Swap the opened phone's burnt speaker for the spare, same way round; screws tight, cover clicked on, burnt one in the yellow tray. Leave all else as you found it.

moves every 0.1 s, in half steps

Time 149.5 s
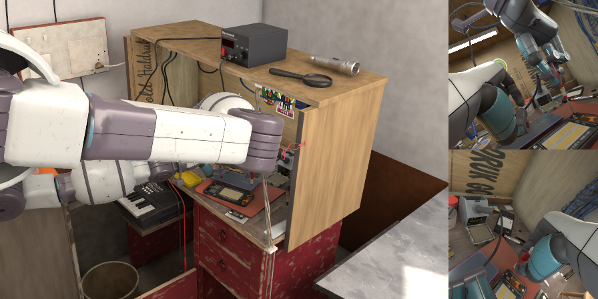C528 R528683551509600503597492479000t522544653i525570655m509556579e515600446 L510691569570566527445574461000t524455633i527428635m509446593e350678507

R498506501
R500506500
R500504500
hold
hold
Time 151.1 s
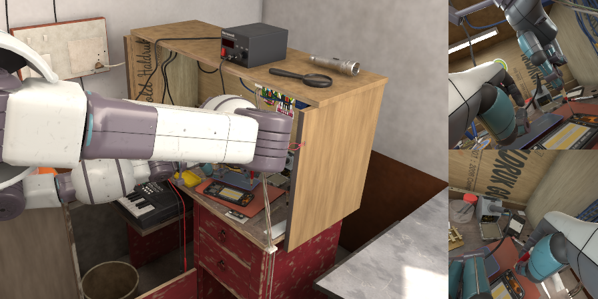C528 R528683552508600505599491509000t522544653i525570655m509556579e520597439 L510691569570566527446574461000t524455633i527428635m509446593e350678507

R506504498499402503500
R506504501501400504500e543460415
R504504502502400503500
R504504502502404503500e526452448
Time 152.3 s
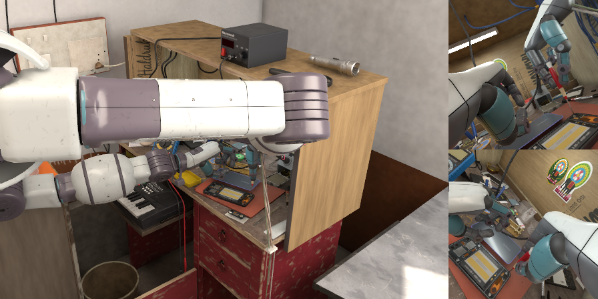C528 R529682553497600509521492597000t522544653i525570655m509556579e530574423 L510691569570566527445574461000t524455633i527428635m509446593e350678507

R496496501500538500500
R496498498500552500500e500556478
R501496497502558499500
R499496498501574497500e487548513
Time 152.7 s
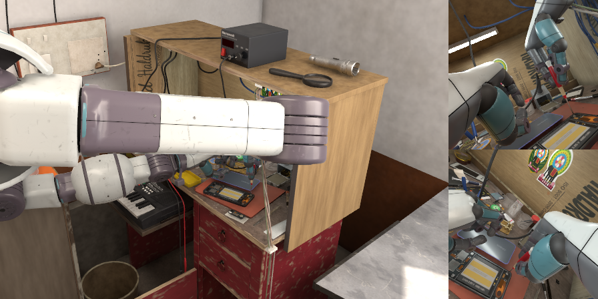C528 R528682552499600509550493586000t522544653i525570655m509556579e530583420 L510691569570566527445574461000t524455633i527428635m509446593e350678507

R496500498501596497500e476550544
R493500500501608497500
R493502500498612497500e454546592
R496500501498612497500
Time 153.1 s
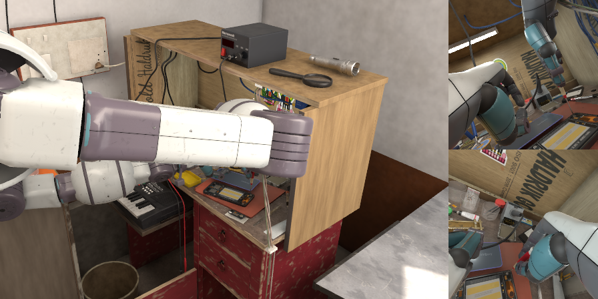C528 R528682551504600508594494532000t522544653i525570655m509556579e525594431 L510691569570566527445574461000t524455633i527428635m509446593e350678507

R496500501497610495500e433540610
R494506499495578496500
R496500501495536496500
hold
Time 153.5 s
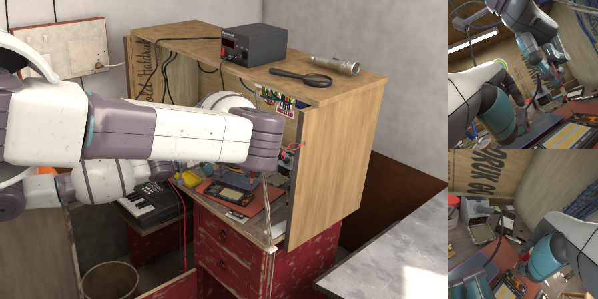C528 R528682551508600503598493479000t522544653i525570655m509556579e515600446 L510691569570566527446574461000t524455633i527428635m509446593e350678507

hold
hold
R498502501500500500500
R499502503
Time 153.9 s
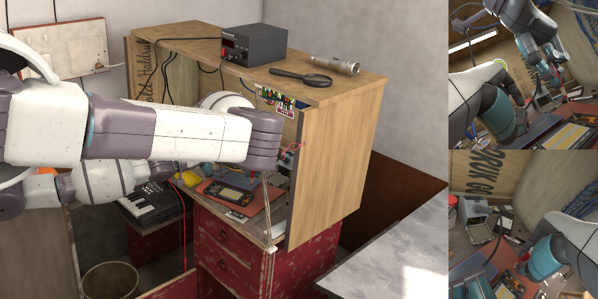C528 R527682551508600503597492479000t522544653i525570655m509556579e515599446 L510691569570566527445574461000t524455633i527428635m509446593e350678507

R501502504
hold
R501502502
hold
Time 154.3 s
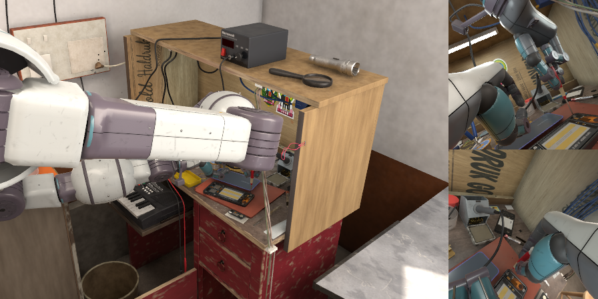C528 R528682552508600503597493479000t522544653i525570655m509556579e515600447 L510691569570566527445574461000t524455633i527428635m509446593e350678507

R500504500
R500504500
R500506500
hold
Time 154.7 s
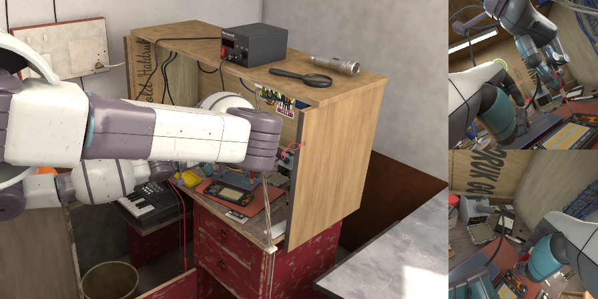C528 R528683552508600503597492479000t522544653i525570655m509556579e514600447 L510691569570566527446574461000t524455633i527428635m509446593e350678507

hold
R500500500t501513496
R500496500
R501496497
R499496496
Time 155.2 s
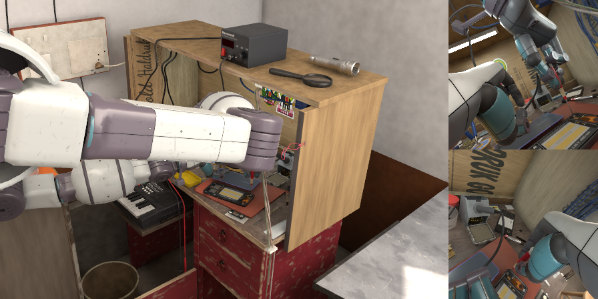C528 R528683552508600503597493479000t522544653i525570655m509556579e515600447 L510691569570566527445574461000t524455633i527428635m509446593e350678507

hold
R499502498
R500504500
hold
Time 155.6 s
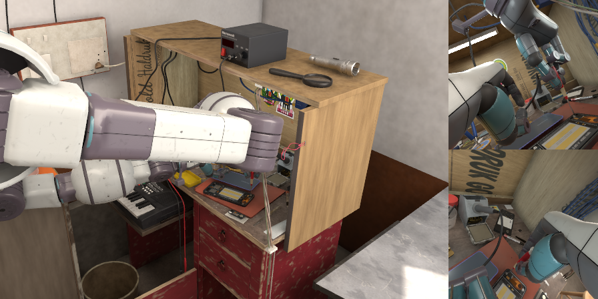C528 R527683551508600503597493479000t522544653i525570655m509556579e515600446 L510691569570566527445574461000t524455633i527428635m509446593e350678507

R500504500
R500504500
R500504500
hold
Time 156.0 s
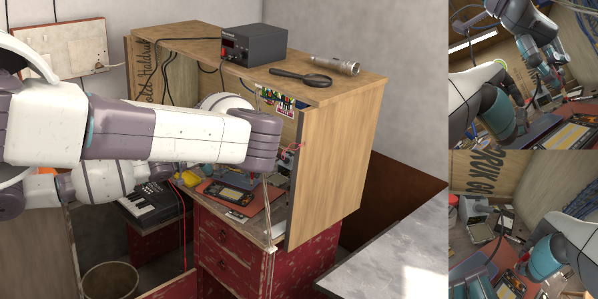C528 R527683551508600503597492479000t522544653i525570655m509556579e515600446 L510691569570566527446574461000t524455633i527428635m509446593e350678507

hold
R500504500500476500500e517486479
R503504501500448500500
R504504499500424500500e548468431
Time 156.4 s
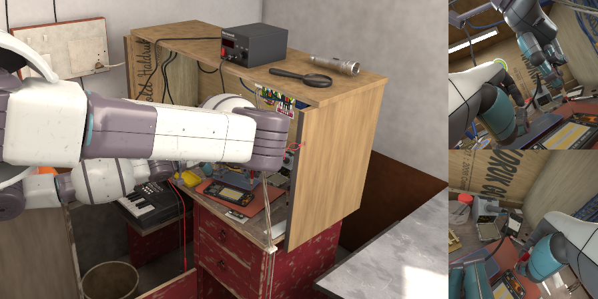C528 R528683552508600504600492502000t522544653i525570655m509556579e518598443 L510691569570566527446574461000t524455633i527428635m509446593e350678507

R503504498499410503500
R503504498499404503500e548462412
R503504501502402503500
R502504503502400503500e534458428
